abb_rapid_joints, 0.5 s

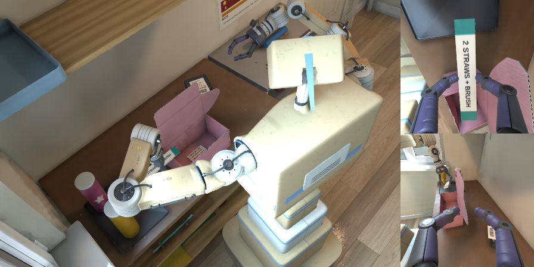R joints 79 38 -46 87 -67 27 151, 469 -87 369, 9 93 -36, 100 -8 4, 28, tips 0 -23 146, 0 22 146. L joints 117 79 -106 133 -80 -2 -32, 337 399 171, 30 -7 -95, 95 8 29, 29, tips 0 23 146, 0 -23 146. Torso joints 467. Base. Camera -414 550 1259, 56 -26 -79, -55 -82 -12
T_ROB_R: MoveAbsJ [78.7,38.3,-45.9,87.2,-67.0,27.3,151.1], vmax, fine, tool0;
T_ROB_R: g_MoveTo 27.8;
T_ROB_R: Set_thumb [0.0,-22.6,146.1];
T_ROB_R: Set_index [0.0,21.9,146.5];
T_ROB_L: MoveAbsJ [116.8,78.9,-105.5,132.5,-80.1,-2.2,-32.5], vmax, fine, tool0;
T_ROB_L: g_MoveTo 28.9;
T_ROB_L: Set_thumb [0.0,22.7,145.6];
T_ROB_L: Set_index [0.0,-22.7,146.2];
Set_torso [466.6];
Set_base [0.0,0.0,0.0];

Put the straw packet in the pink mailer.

T_ROB_R: MoveAbsJ [78.5,38.4,-45.7,87.7,-67.0,27.1,151.3], vmax, fine, tool0;
T_ROB_R: Set_thumb [0.0,-22.5,146.3];
T_ROB_R: Set_index [0.0,21.8,146.8];
T_ROB_L: MoveAbsJ [124.0,31.4,-119.2,121.6,-70.9,13.5,2.0], vmax, fine, tool0;
T_ROB_L: g_MoveTo 14.3;
T_ROB_L: Set_thumb [0.0,9.3,140.9];
T_ROB_L: Set_index [0.0,-2.0,138.5];
Set_base [0.0,-0.1,0.0];
